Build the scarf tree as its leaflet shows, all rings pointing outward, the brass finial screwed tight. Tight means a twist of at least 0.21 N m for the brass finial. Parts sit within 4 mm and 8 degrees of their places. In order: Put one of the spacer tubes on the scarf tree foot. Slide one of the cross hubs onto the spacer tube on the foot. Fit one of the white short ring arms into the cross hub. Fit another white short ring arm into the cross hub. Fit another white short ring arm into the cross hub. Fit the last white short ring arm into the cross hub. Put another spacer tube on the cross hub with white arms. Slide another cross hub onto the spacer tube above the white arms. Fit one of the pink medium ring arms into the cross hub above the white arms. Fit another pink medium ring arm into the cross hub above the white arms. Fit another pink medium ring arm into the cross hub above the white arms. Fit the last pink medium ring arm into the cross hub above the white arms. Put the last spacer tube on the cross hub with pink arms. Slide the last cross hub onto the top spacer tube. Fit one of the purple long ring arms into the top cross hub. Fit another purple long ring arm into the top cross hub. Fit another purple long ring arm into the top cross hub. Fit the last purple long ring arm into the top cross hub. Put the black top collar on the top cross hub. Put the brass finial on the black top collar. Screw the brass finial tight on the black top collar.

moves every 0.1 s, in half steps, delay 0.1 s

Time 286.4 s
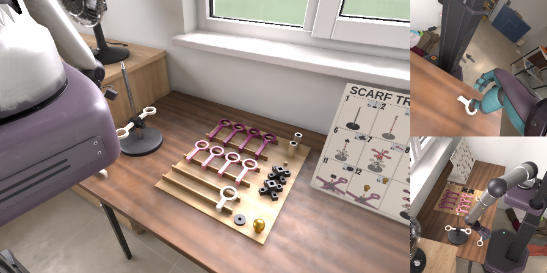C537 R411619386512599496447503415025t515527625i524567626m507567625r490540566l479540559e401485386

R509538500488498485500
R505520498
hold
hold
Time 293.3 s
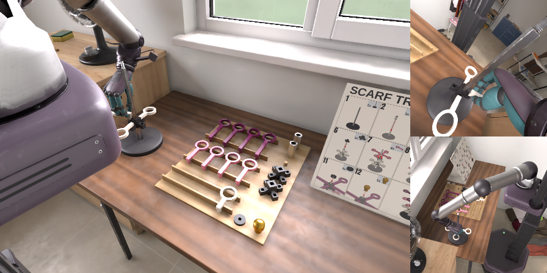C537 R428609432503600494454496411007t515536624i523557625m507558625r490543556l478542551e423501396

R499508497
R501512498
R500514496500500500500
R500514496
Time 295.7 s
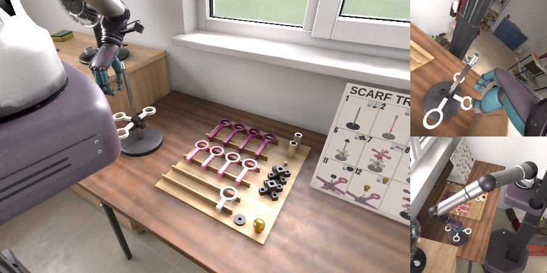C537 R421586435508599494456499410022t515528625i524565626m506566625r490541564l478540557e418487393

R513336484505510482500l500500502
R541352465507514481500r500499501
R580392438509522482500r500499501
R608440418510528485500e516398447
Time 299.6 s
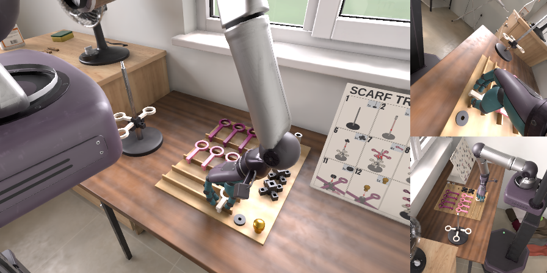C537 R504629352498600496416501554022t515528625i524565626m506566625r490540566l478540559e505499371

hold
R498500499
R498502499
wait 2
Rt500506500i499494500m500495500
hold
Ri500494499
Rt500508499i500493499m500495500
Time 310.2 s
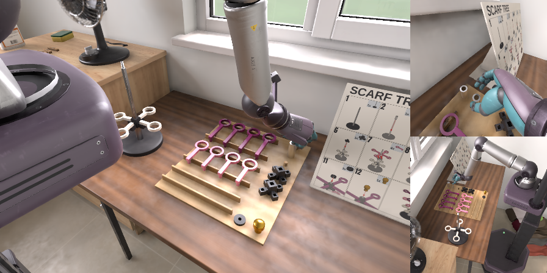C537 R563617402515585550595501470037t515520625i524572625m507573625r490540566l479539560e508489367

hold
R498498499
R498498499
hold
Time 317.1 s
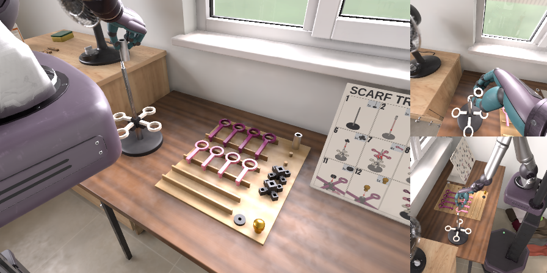C537 R439550424462586534566500575015t515532625i523560625m506563625r490543556l478542550e454426352

R477516513
R490520506
R500524500
R501526498
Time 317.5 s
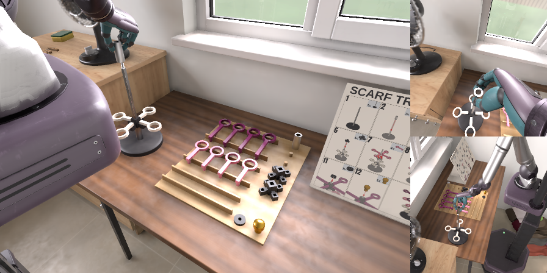C537 R435553427466589531566500575015t515532625i523560625m506563625r490543556l478542550e448428356

R501526498
R499526497
R500534496e501526537
R500550496
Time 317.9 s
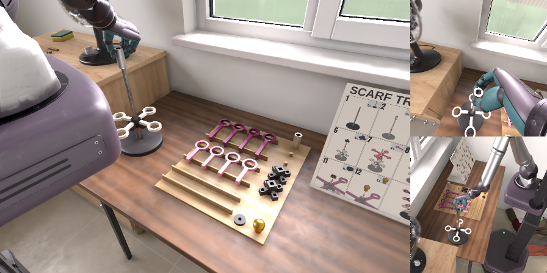C537 R435557428466589531566500575015t515532625i523560625m506563625r490543556l478542550e449431360

R500574496
R501596498
R502610496
R501616498
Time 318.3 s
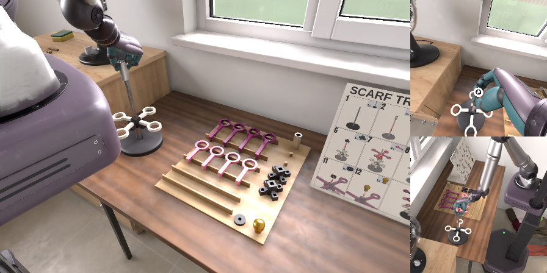C537 R435569427466589531566500575015t515532625i523560625m506563625r490543556l478542550e451440371

R500616496
R500614496
R500602496
R500584496
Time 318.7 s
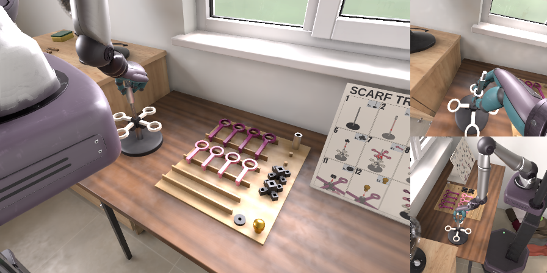C537 R435588428466589530566500575015t515532625i523560625m506563625r490543556l478542550e454458385

R500558496
R500536496
R499516497
Ri500498499m499491496
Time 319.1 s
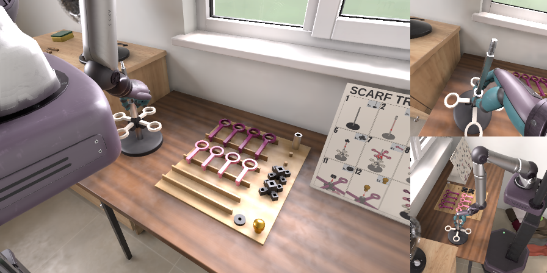C537 R435601427466589531566500575015t515532625i523560625m506563625r490543556l478542550e455471391

hold
hold
Rt499509497m500493497
R501496498t500503499i500499500m500498499
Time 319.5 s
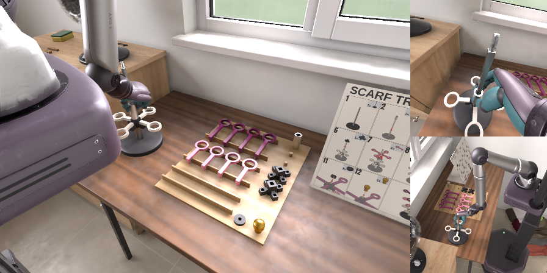C537 R435601427466589531566500575015t515532625i524561624m506563625r490543556l478542550e455472391

R501494498t500499500i500501500m500501500
Rt500497500i500504500m500503500
Rt500495500i500506500m500505500
R503496495t500491500i500509501m500509500r500498504l500498504
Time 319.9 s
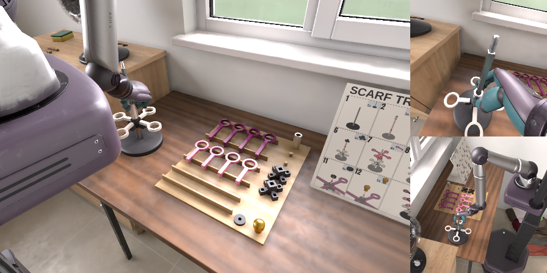C537 R435601427466589531566500575019t515530625i524562624m506565625r490543556l478542550e455471391

R508482488t500493500m500505501l500499503
R522464480t500496500r500498507l501498506
R549450462498500499500r500500504l500499502
R579452447496498498500r500500504l501498503
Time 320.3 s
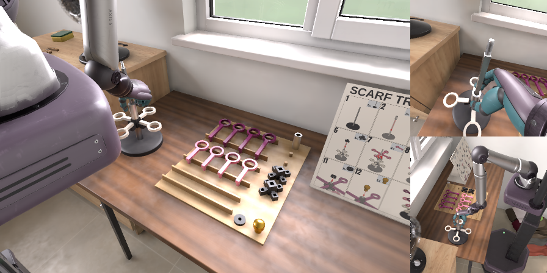C537 R436599426466589531566500575034t515522625i524570625m506572626r490541560l478540554e456469390

R611470438491496500500r500500502l501499503
R637492436487496500500r500500502
R651510434483498498500r500500502
R656520430483502498500e605494446
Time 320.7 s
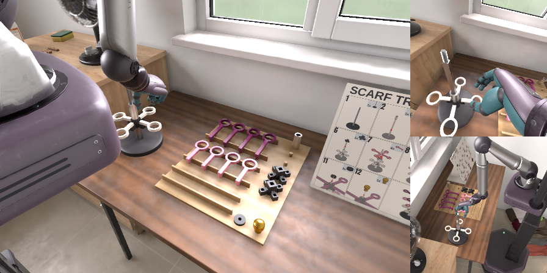C537 R453593417466590526565502576034t515522625i524571625m506571626r490541564l479538558e468461383

R653524426487508500500r500499501l500501501e603504445
R650528420488514501500r500499501
R645532411492524503500
R640536404496532503500
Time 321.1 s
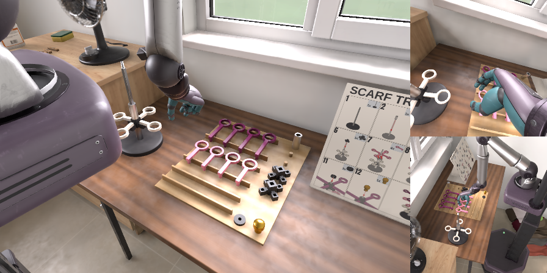C537 R479597405467592520568509573034t515522625i524571625m506571626r490540566l479539559e486461373

R637538400501538503500
R636538399504542500500
R637536400505544498500e579544435
R636534402505544494500e569544437
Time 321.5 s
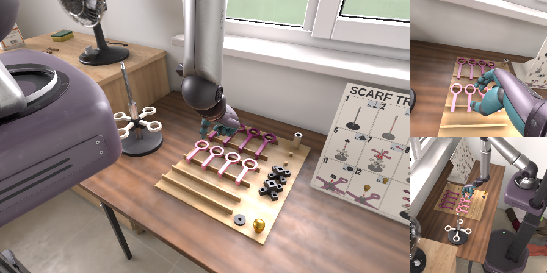C537 R502603389470592525581511558034t515522625i524571625m506571626r490540566l479539560e503467362

R640528404506544489500e558540440
R635528408506542488500e553542442
R620540420506538488500
R596554437504530488500
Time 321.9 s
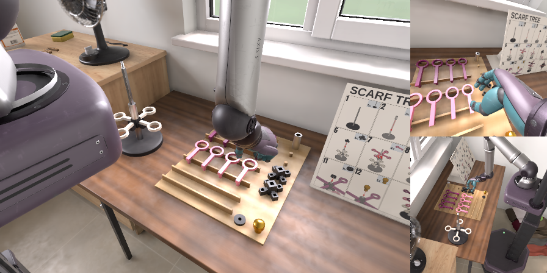C537 R526609374482592535593505536034t515522625i524571625m506571626r490540566l479539560e514474351

R560562462502520492500
R531558480
R511538492
hold
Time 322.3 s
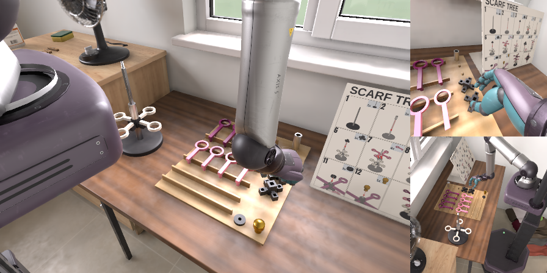C537 R540618366491592538597500523034t515522625i524571625m506571626r490540566l479539560e520485346

R498504499
hold
hold
R498498499
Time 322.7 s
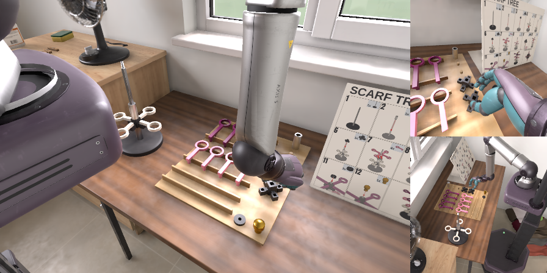C537 R540621365491592538598500522034t515522625i524571625m506571626r490540566l479539560e520488347

hold
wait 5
R497516501500502500500
R497532501
R497544501
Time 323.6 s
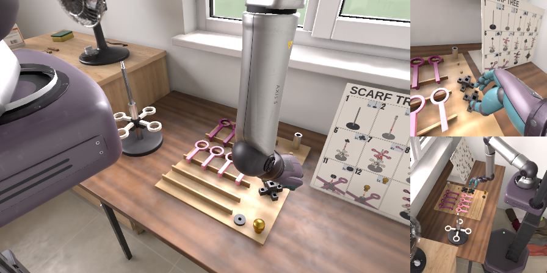C537 R540622365492592538598500522034t515522625i524571625m506571626r490540566l479539560e520488347

R498540499
R498528499
hold
hold
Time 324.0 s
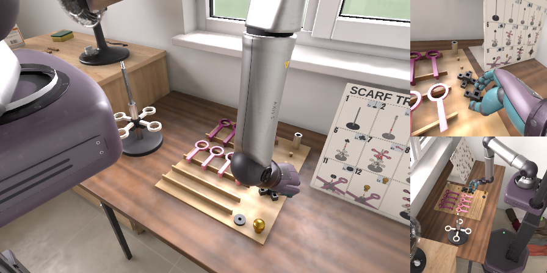C537 R540628366492592538598500521034t515522625i524571625m506571626r490540566l479539560e521495347

hold
Rt500506500i500495500m501494500
hold
Rt500506500i500495500m500494500
Rt500505500i500494500m500494500
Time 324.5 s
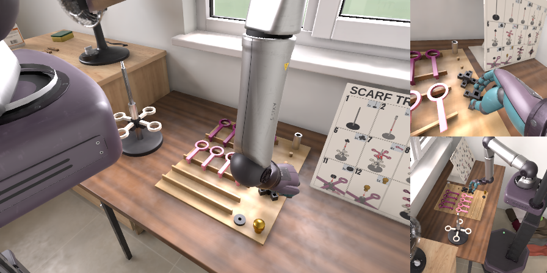C537 R540629366492592538598500521025t515527625i524566626m507566626r490540566l479539560e521496347

Rt500505500i500495500m500494500
Rt500505500i500494500m500494500
Rt500503499i500498499m500498499
Rt501509497i499496498m499496497r500500498l500500499
Rt502515495i499495497m499494496r500500497l500500497
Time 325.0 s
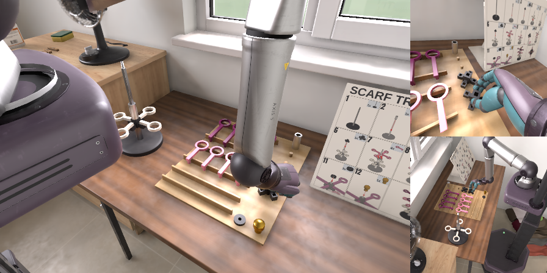C537 R540629366492592538598500521019t515528625i524562626m507562627r490540566l479539560e521496347

Rt502516495i499494498m499493497
Ri499493498r500500497
Rt501514496r500500497l501501498
Rl501501498
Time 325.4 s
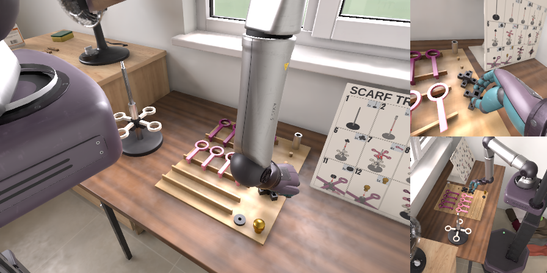C537 R540629366492592538598500521017t515530624i524563625m506562625r490540563l479539557e521496347

Rr500500497l501501498
Rr500500497l500500498
hold
R499494497r500501497l500500498
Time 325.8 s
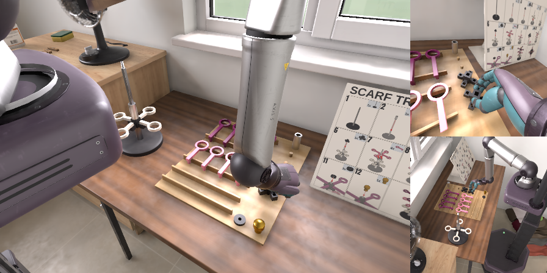C537 R540629366492592538598500521017t515530624i524563625m506562625r490540559l479540554e521496347

R498474499
R495452502500496500500
R477436510500482500500r499501499l500501499
R450430522500464500500
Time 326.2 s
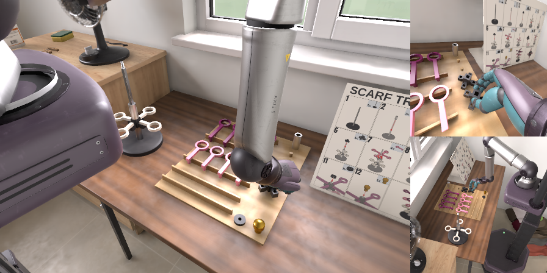C537 R539624366491592538597500522017t515530624i524562625m506562625r490541557l479540552e521493347

R418430536498440499500
R394430549498420499500t500514496r500502499l500501499e470432523
R378432556498408499500e461432532
R369430561498402499500
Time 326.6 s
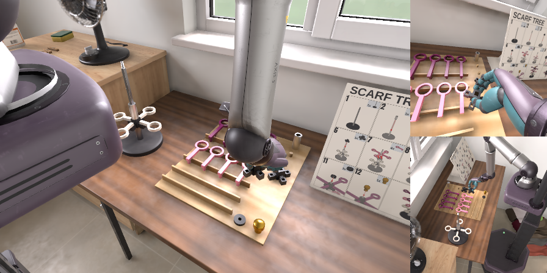C537 R526613372480593532584500554017t515530624i524562625m506562625r490542556l478542551e518481349

R366428563498398499500
R364426567499398497500
R366422572501398498500
R366418579500400500500
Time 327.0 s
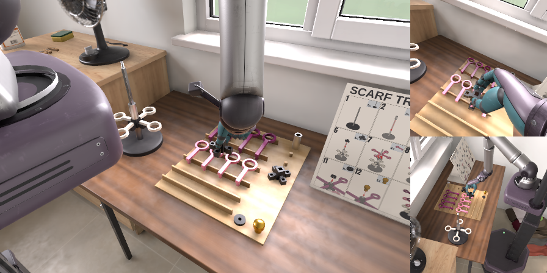C537 R503601382467593515540500592017t514530624i524562625m506562626r490543556l478542551e509468355

R370412586500404500500e400420550
R376410591497408501500
R381406598497412501500
R388404604497416501500
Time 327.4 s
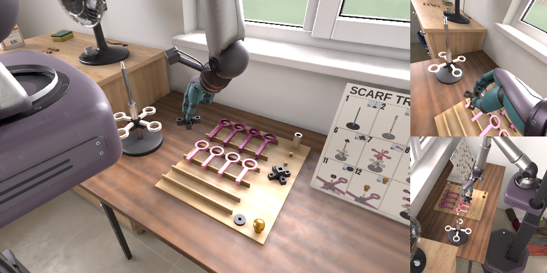C537 R482586396465593495486500599017t514530624i524562625m506562626r490543556l478542551e493455363

R393402607499422502500
R397400607499426502500
R404402608496430503500
R407404605496434503500
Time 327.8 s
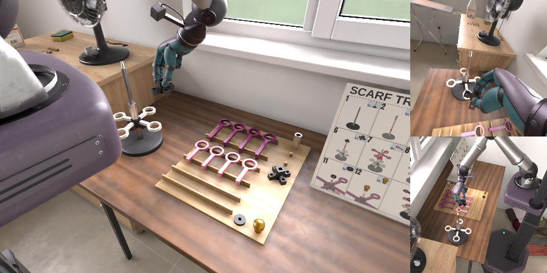C537 R464570414470593479443501582017t514530624i524562625m506562626r490543556l478542551e474446369

R408414599496440503500
R408422590497444501500
R407438576499452502500
R407454562499460502500
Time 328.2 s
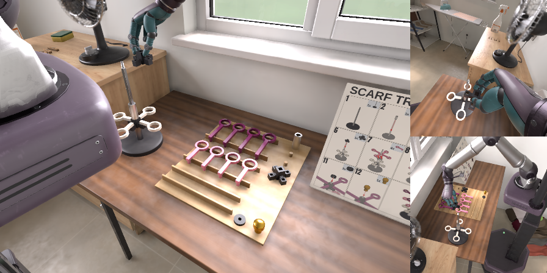C537 R449556431480592468418502557017t514530624i524562625m506562626r490543556l478542551e461447375

R418478536500474504500
R436498514
R462506499
hold
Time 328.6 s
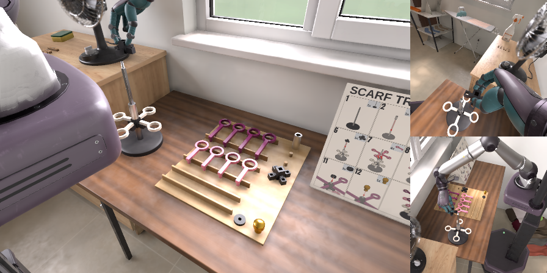C537 R436552438483592464410501544017t514530624i524562625m506562626r490543556l478542551e454451380

R495500497502500501500
hold
hold
hold
R500498496
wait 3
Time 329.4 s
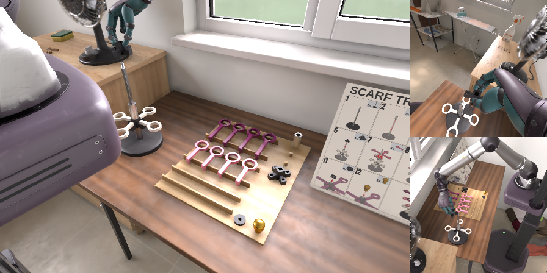C537 R434553437483592465410500544017t514530624i524562625m506562626r490543556l478542551e453451380

hold
R500498496
Rt502514496m500492497
hold
R502498496
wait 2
R502498479
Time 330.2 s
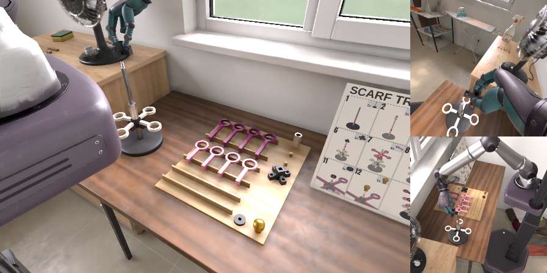C537 R435553437483592465410500544017t515530624i524562625m506562626r490543556l478542551e453451380

R504500462500502500500e511480483
R507502447501504503500
R508504446
R507512461
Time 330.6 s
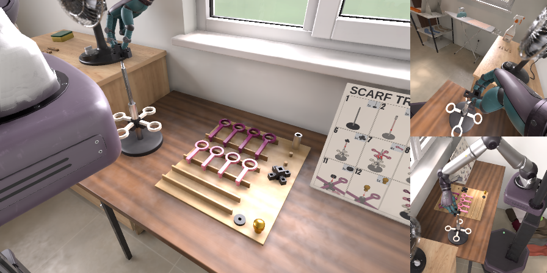C537 R435553432482592465411499545017t515530624i524562625m506562626r490543556l478542551e454448378

R503518477
R500524491
R500526496
R502526496
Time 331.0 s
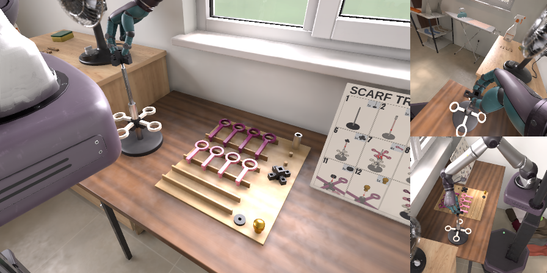C537 R436556428481592466411499546017t515530624i524562625m506562626r490543556l478542551e456447377

R502526496
R502528496
R499536497
R499558497
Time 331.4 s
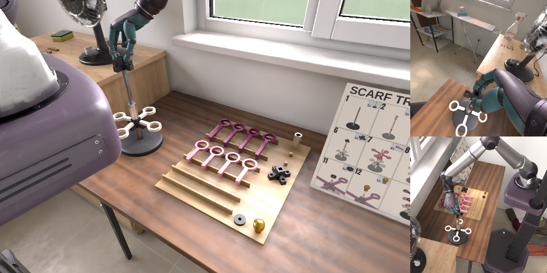C537 R436561428481592466411499546017t515530624i524562625m506562626r490543556l478542551e456450379

R502582496
R502602496
R502608496
R502600496e517574536
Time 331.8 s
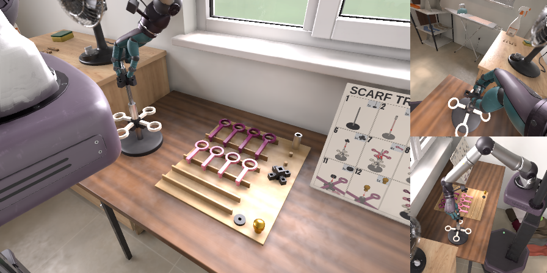C537 R436575428481592465411499546017t515530624i524562625m506562626r490543556l478542551e458458384

R502584496e515564528
R502560496e511546517
R502538496
R502518496
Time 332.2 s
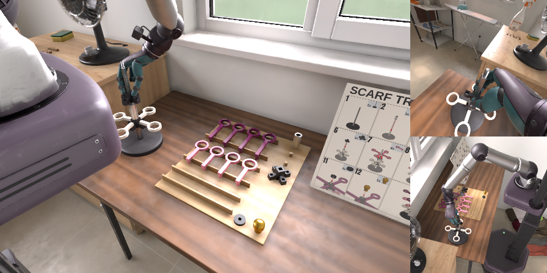C537 R436589428481592465411499545017t515530624i524562625m506562626r490543556l478542551e460469389

hold
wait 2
R502496496t501507498i499496499m500496498
R502494496t500499500i500499500m500499500
Rt500498500i500502500m500502500
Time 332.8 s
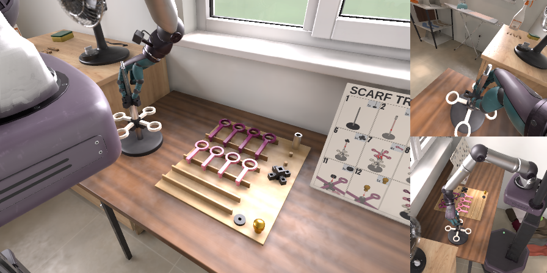C537 R436590428481592466411499546018t515530624i524563625m506563626r490543556l478542551e460471390

R502492496t500496500i500504500m500504500
Rt500496500i500504500m500504500
R501490498t500497500i500503500
R504480509m500503500r500499501l500499501
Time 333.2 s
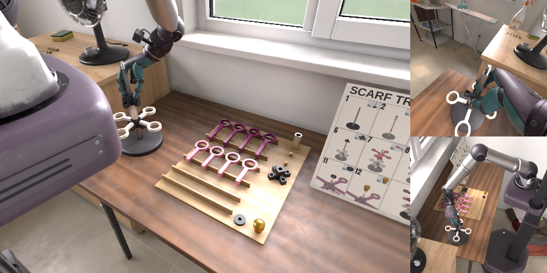C537 R436590428481592466411499546026t515526624i524567626m506567626r490543556l478542551e460470390

R513468518r500499502l500500503
R536460526505502498500i500501500m500501499r500498506l500499504
R562468519511504497500r500499504l501498506
R583498482519506494500r500497504
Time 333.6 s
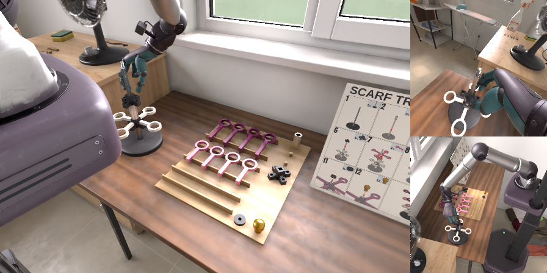C537 R439585431481592467411499546028t514525624i524568626m506569625r490541560l478541554e460468389

R595534439522508491500r500499505l500499502e568484472
R591566403522508489500l500500502e582492468
R586580391521510486500
R579588390517510484500
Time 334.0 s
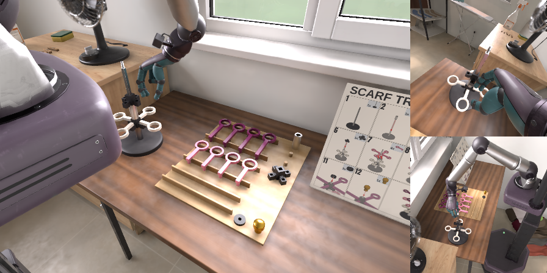C537 R455591423485597479413497550029t514525624i524569626m506569625r490540565l478540558e470465385

R579590390515510485500r500500501
R587586397515508485500l501499501
R596580406517504484500
R590580427516502486500e595558457
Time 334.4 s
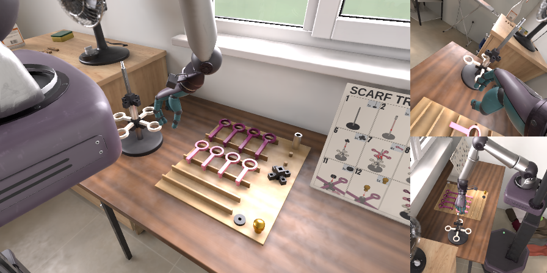C537 R469606405493599489416500554029t514525624i524569626m506569625r490540566l479539559e485470379

R572584447514500489500
R544576471
R522562484505498496500
R508536493
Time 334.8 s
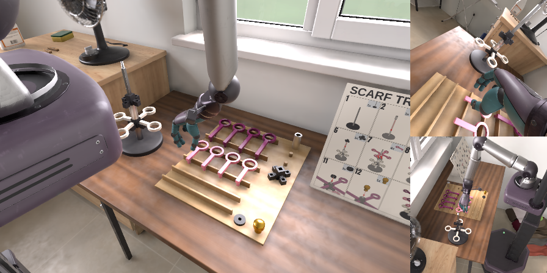C537 R481620397498600496416500555029t514525624i524569626m506569625r490540566l479539560e499481373

R502516496
hold
hold
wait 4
R502512501
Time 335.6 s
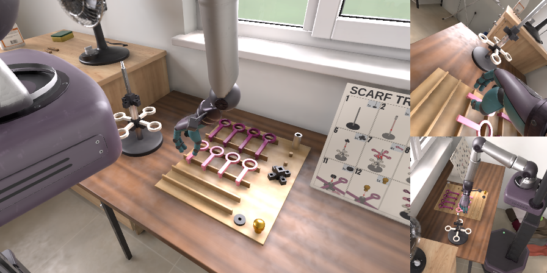C537 R482623397499600496416501554029t514525624i524569626m506569625r490540566l479539560e500485373

R504524502
R504532502
R504528502
R501518498
